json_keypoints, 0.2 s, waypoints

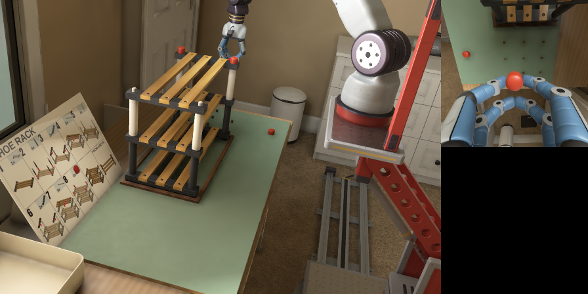R 672 -371 276, 1 -1 -100, 100 0 1, 19, tips 18 -17 146, 18 18 146, -18 6 142, -18 -6 142. Base. Camera 331 1356 855, 17 -86 -49, -96 -25 11
{"arm": {"points": [671.7, -369.7, 395.9, 652.8, -370.7, 275.8, 692.0, -370.8, 276.0], "thumb": [18.2, -17.2, 146.4], "index": [18.4, 17.9, 146.4], "middle": [-18.4, 5.5, 142.3], "ring": [-18.4, -5.5, 142.1]}, "base": [0.0, 0.0, 0.000]}

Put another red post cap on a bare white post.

{"arm": {"points": [683.5, -331.4, 432.4, 671.8, -331.9, 312.4, 696.0, -332.0, 312.5], "thumb": [18.2, 1.3, 138.5], "index": [18.4, -8.1, 134.4], "middle": [-18.4, -6.4, 136.3], "ring": [-18.4, 6.4, 136.1]}, "base": [0.0, -0.2, 0.000]}
